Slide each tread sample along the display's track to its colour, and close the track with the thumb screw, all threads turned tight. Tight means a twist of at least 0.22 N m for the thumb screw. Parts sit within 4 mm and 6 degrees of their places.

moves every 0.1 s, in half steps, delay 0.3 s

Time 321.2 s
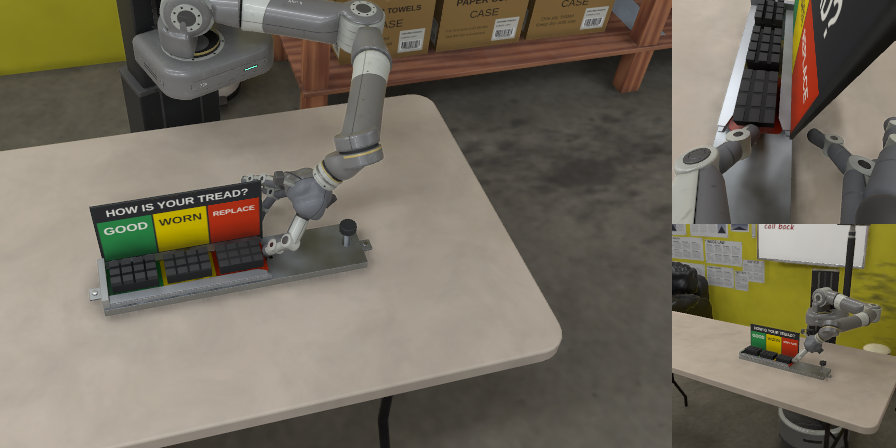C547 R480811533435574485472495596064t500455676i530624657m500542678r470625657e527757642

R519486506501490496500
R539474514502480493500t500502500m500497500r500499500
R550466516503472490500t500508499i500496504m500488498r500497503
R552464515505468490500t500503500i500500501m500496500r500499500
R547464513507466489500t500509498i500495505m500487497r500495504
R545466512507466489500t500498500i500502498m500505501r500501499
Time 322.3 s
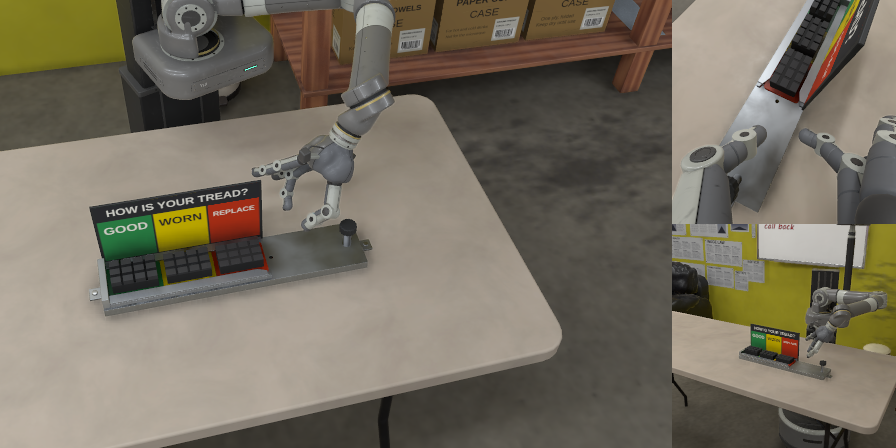C547 R498798538456584468435495576046t500463675i530622660m500533677r470620661e526738659

R529464504510466492500i500504496r500505496
R529464504510466492500r500503497
R526464501510466492500
R525464499513466493500
R525462499513466495500
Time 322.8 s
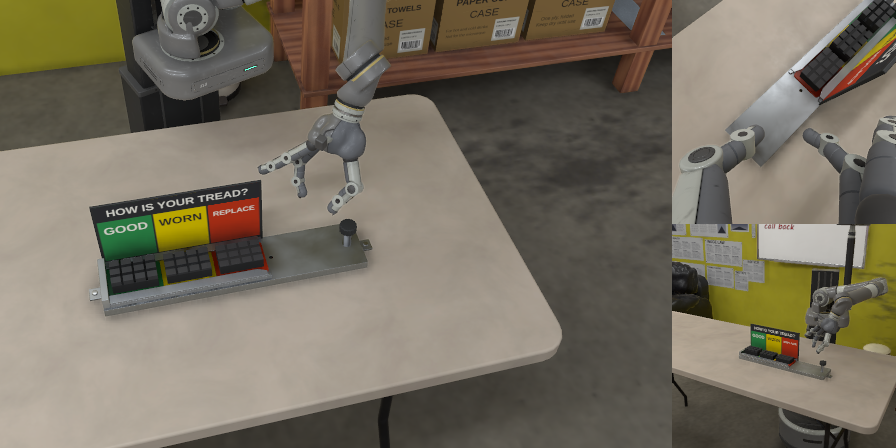C547 R507788540475590464414496551052t500461676i530622660m500536678r470624658e521718663

R525460498511466496500
R522460496511468496500
R522460496513468495500
R523460492514466497500
R521462488513466500500
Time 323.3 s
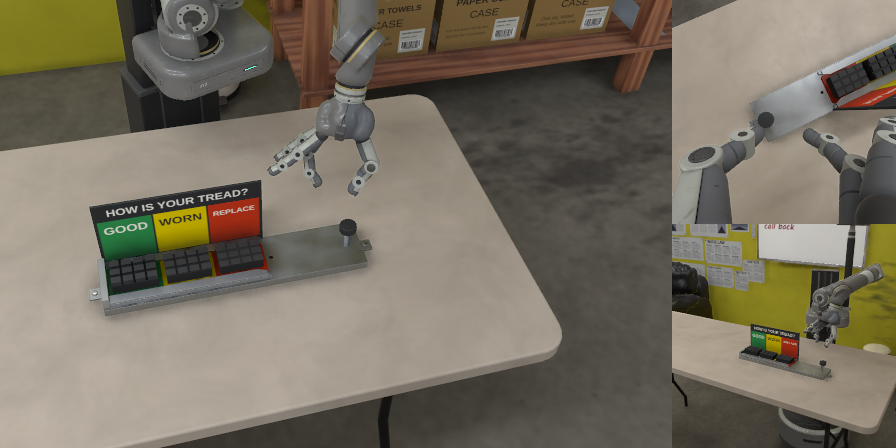C547 R515778540491595469402497519052t500461676i530622660m500536678r470625657e513699659

R518478485511470500500
R513498483510474499500
R507524483511472500500
R502542487511468502500e498502452
R499552490511466502500e500506453
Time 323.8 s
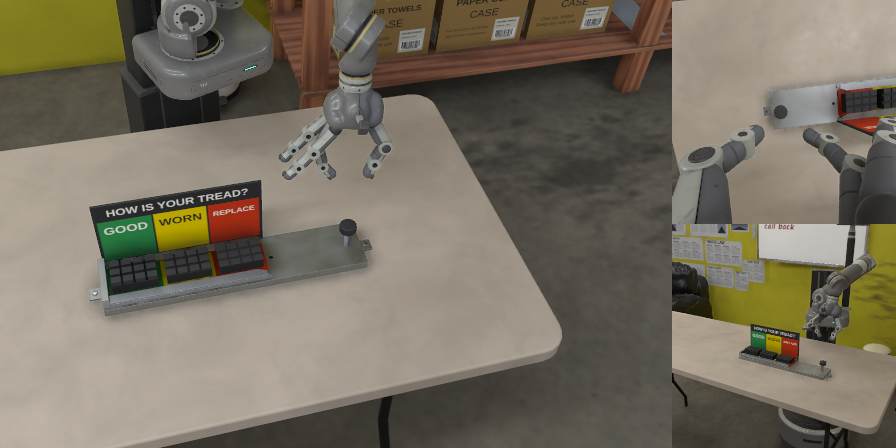C547 R521768538501598479401498487052t500461676i530622660m500536678r470625657e504686648

R499556492511468502500
R498560494511468502500
R499562496512466504500
R499558498510470505500
R499554498506476504500
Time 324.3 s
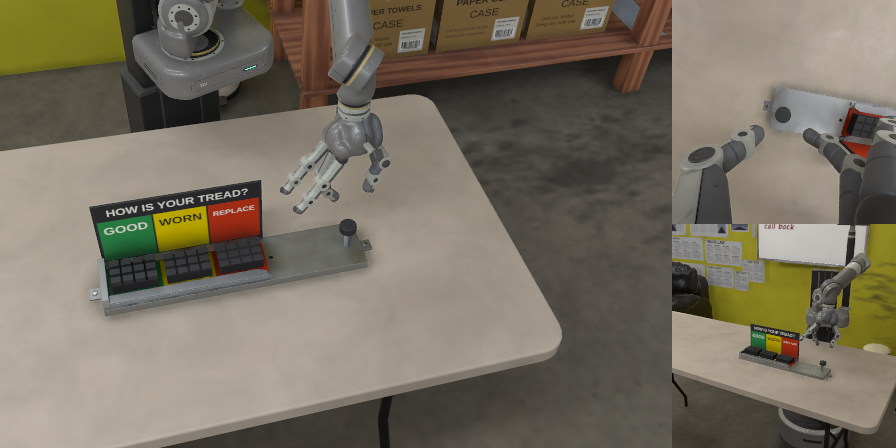C547 R522780534503600491409499458052t500461676i530622660m500536678r470625657e503686635

R499538498503484503500
R500520500503492501500
R498508501
hold
hold
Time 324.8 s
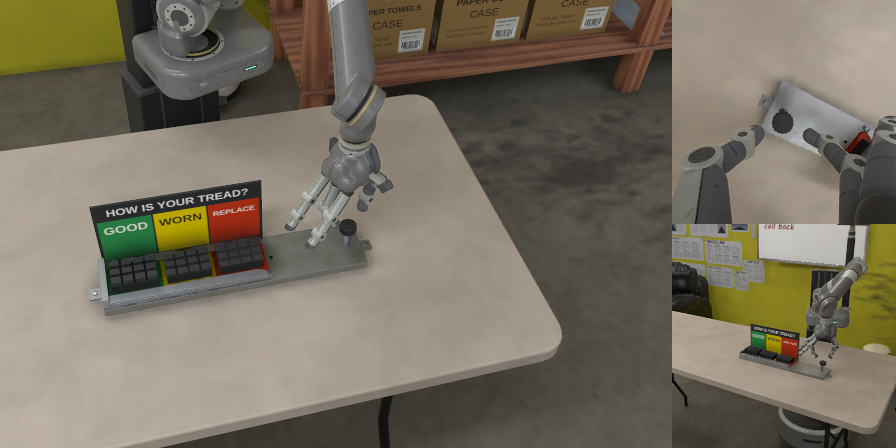C547 R522795534500600500423500436052t500461676i530622660m500536678r470625657e504691625

hold
R502512499500498500500t500501500i500503497m500499500
R502524499t500505499i500502498m500493499r500497502
R502530499t500503500i500503497m500497500r500500501
R500528500t500503500i500503497m500496500r500499501
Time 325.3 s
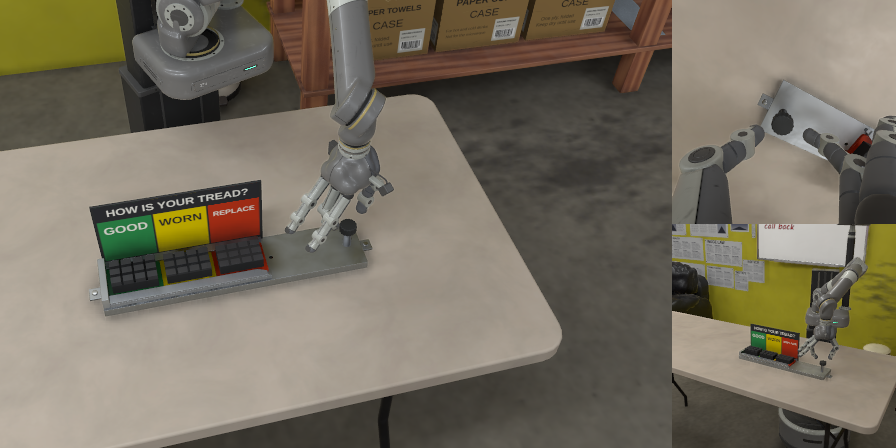C547 R522796534500600500424500435052t500461676i530622660m500536678r470625657e504691624

R498524501t500508499i500501499m500490498r500497503
R498518501t500504500i500504496m500496500r500501499
R500510500t500504501m500496501
Rt500503501
Rt500503499i500504496m500495499r500500501
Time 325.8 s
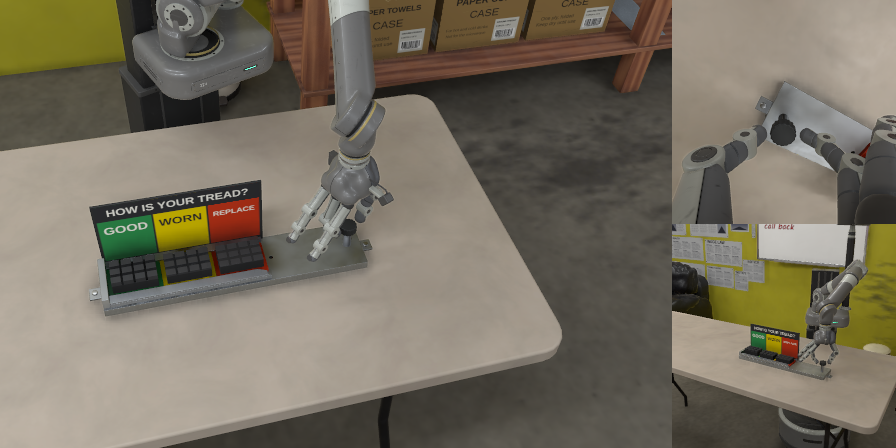C547 R522803534500600500425500434042t500465675i530620661m500531677r470623658e506695623

Rt500509498i500499500m500486496r500495505
Rt500505500i500505495m500495500r500501500
Rt500503499i500506495m500496499r500499500
Rt500509498i500504496m500487496r500498501
Rt500514495i500498501m500478491r500494505
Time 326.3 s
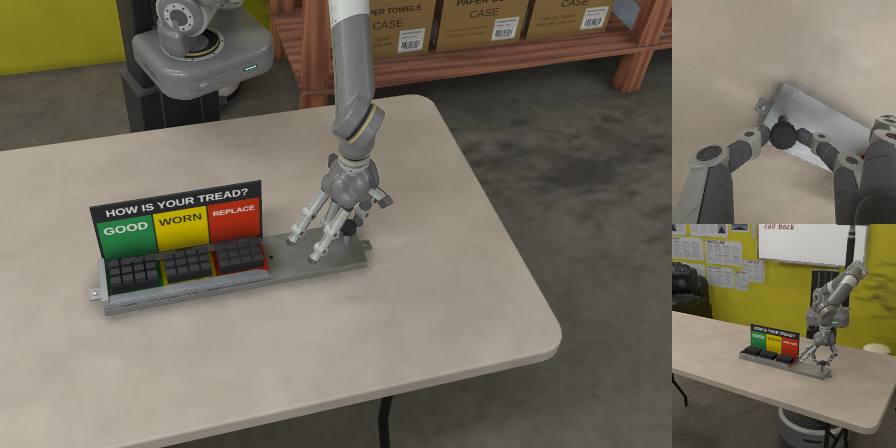C547 R522804534500600500425500434031t500471675i530618663m500525677r470624658e506695623

Ri500492506m500478491r500493505
Rt500516495i500492506m500477492r500494504
Ri500492506r500496503
Rt500515495i500492505r500499501
Ri500492505m500477491
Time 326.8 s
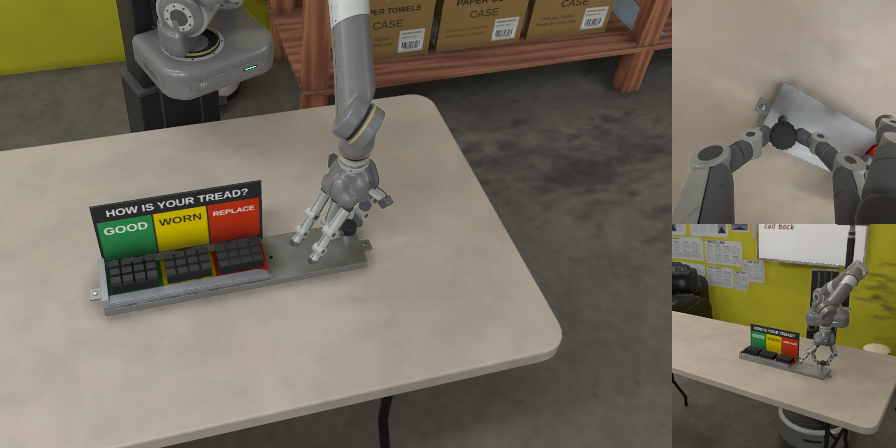C547 R522804534500600500425500434029t500472675i530617663m500524677r470614666e506695623

Ri500492505
R500498500i500492505
R498488501i500493504r500499500
R498478501e499494509
R498468501
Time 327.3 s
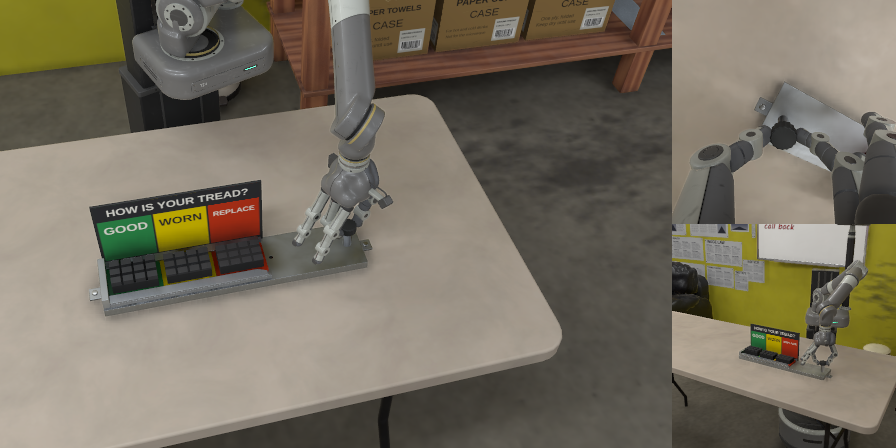C547 R522804534500600500425500434028t500472675i530605671m500524678r470609670e506695623

R495462498i500498501r500496502
R479462495r500494504
R458470490
R437482484i500499500r500495503
R420494480r500499500
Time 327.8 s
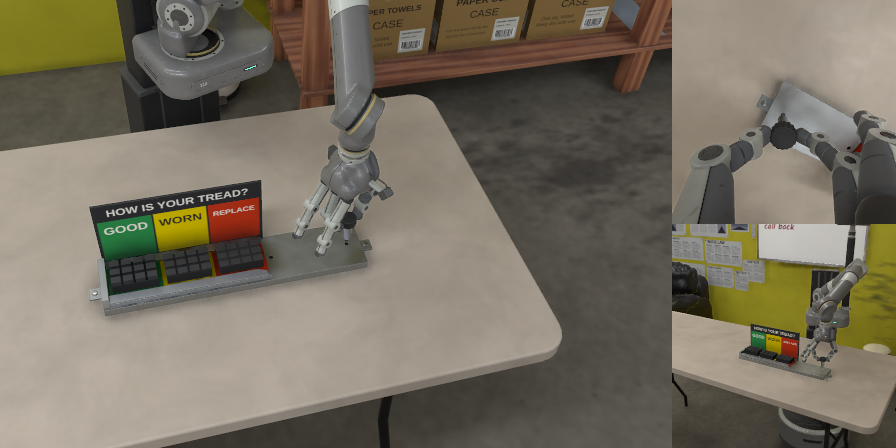C547 R522798534500600500424500434028t500472675i530599675m500524678r470607671e505692624

R411498477
R409500477i500498501r500500499
R414504480r500498501e479492476
R424508483r500496502
R444512486r500495502
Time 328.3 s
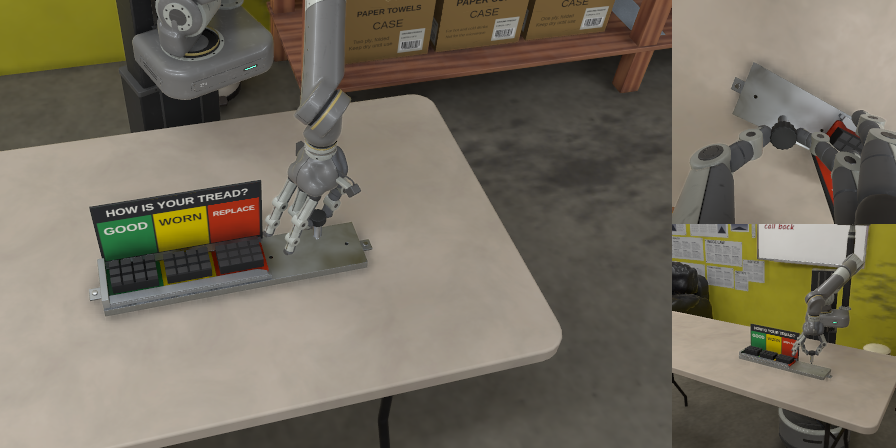C547 R503794529500600500425500434028t500472675i530597675m500524678r470601674e498686620

R465516491
R484512497
hold
R500500500
hold
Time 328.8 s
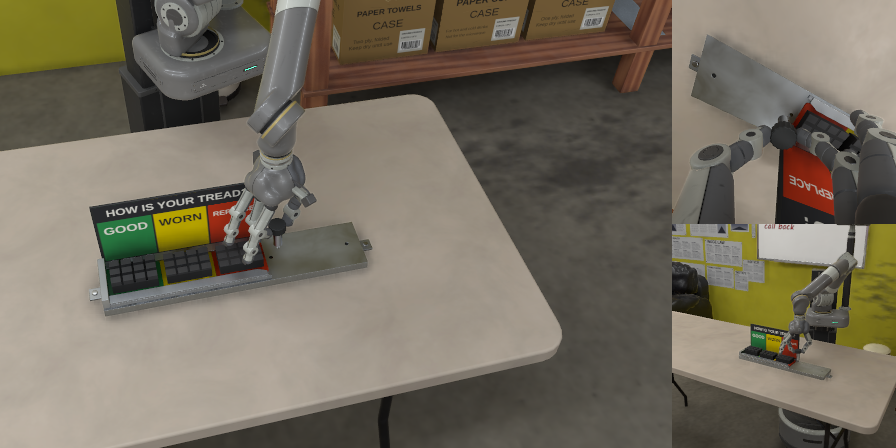C547 R485797525500600500425500434028t500472675i530595676m500524678r470596676e493685613

hold
R499502498
R496504495
R494504494
R492504494
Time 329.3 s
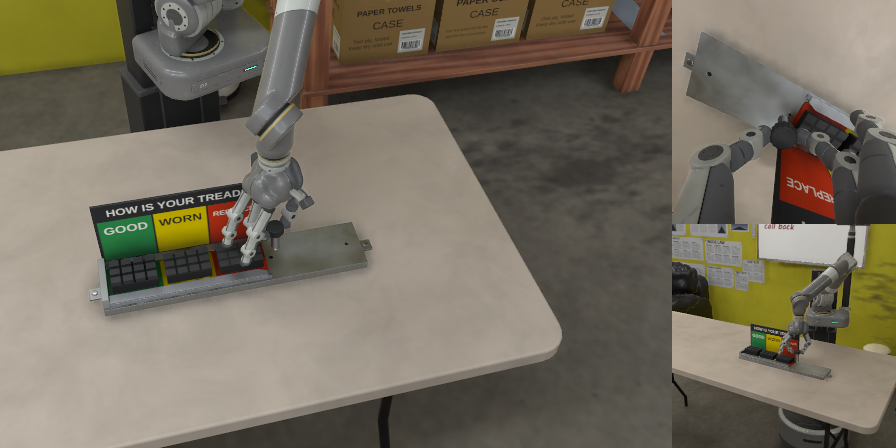C547 R485797524500600500425500434028t500472675i530595676m500524678r470595676e494685613

R494506494
R494506496
R494508496
R497508497
R499508498
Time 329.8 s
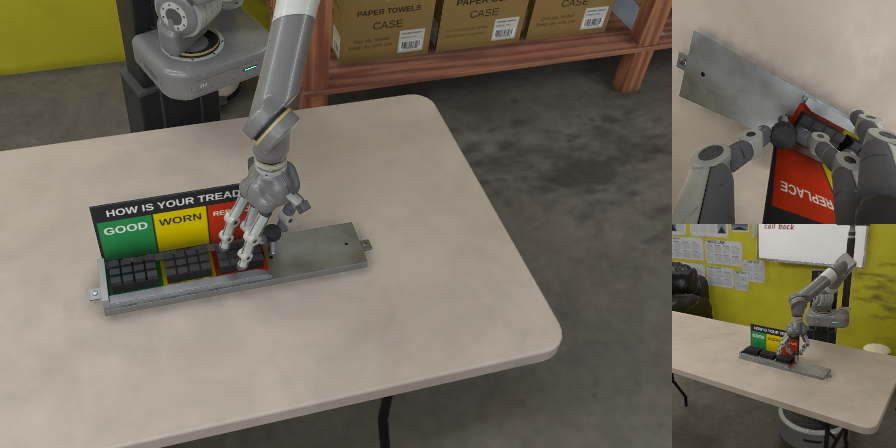C547 R483799523500600500425500434028t500472675i530595677m500524678r470595676e493686611

R500510500
R501510502
R500508500
R500508500
R498508501
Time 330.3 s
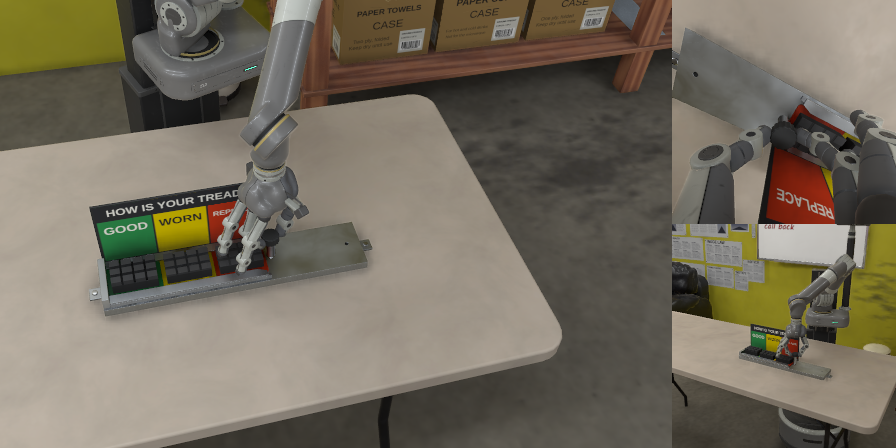C547 R483802522500600500425500434028t500472675i530595677m500524678r470595676e494688610

R498506501
hold
hold
Rt500508498m500488497
Rt500501500m500499500
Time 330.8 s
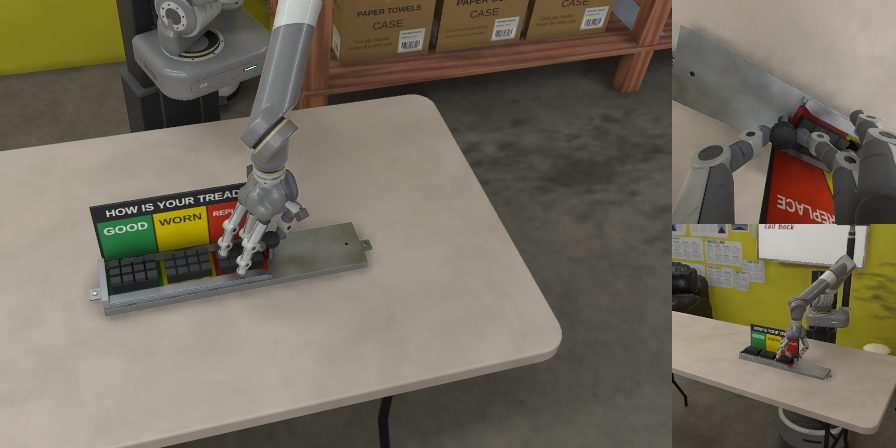C547 R483803523500600500425500434030t500471676i530595677m500524678r470595676e494688609

Rt500498500m500501500
Rt500497500m500503500
Rt500497500m500504500
Rt500497500
Rt500497500
Rt500499500i500505497m500502500r500505497
Ri500517491m500502500r500516491
Ri500517491m500502500r500517491
R494498500503500503500t500496500i500516490m500506500r500521486
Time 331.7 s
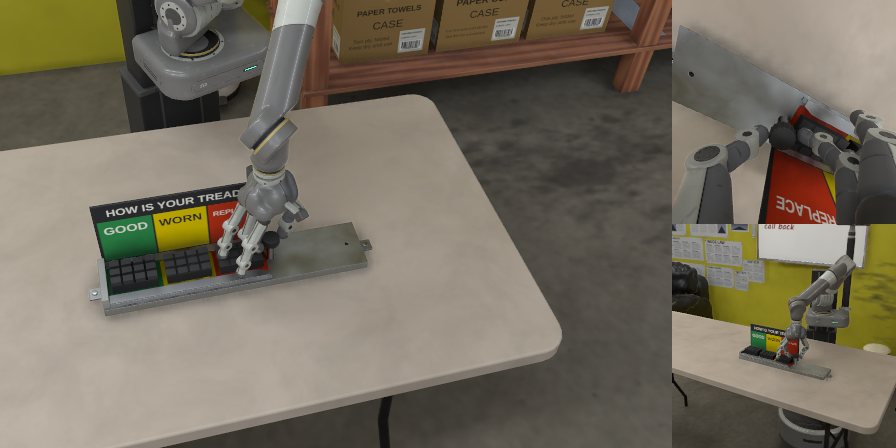C547 R482804522500600500425500434038t500467676i530595676m500528678r470595676e494688609

R480494499512500510500i500510492r500516489
R482494492515502512500t500496500r500512491
R503498480t500498500i500507494
R513498470r500502498
R511498464i500507494
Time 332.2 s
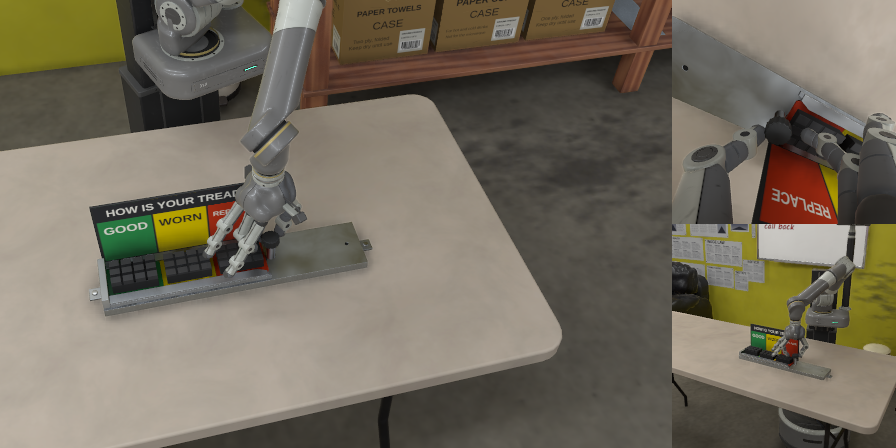C547 R480803522495600506424500435048t500463676i530613667m500534678r470621660e495690607

R500500464t500503499
R487500464t500504499r500503497
R477500470t500505499
R467500480500498500500t500506499
R459500491t500507499
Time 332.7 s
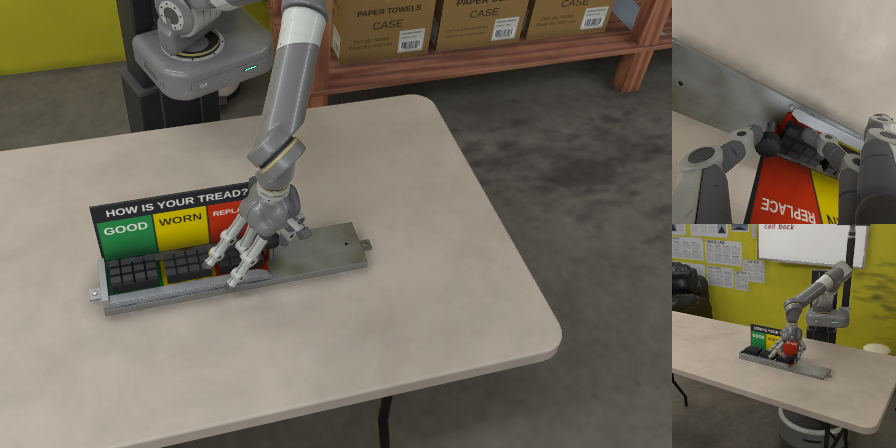C547 R482803514494599508424500435053t500459676i530614666m500535678r470622660e495695600

R457500505e495496498
R461500520e499490509
R475500530
R485502535t500497500
R496502537t500495501
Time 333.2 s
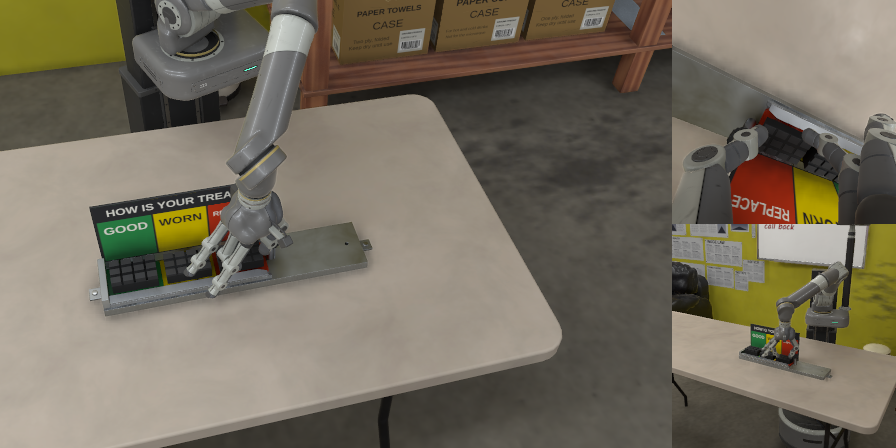C547 R473803511494599508424500435045t500467675i530614666m500535678r470622659e492697595

R509502537t500494501
R523502534t500492502
R535502526t500490502
R543502514t500489502
R547502502t500490502
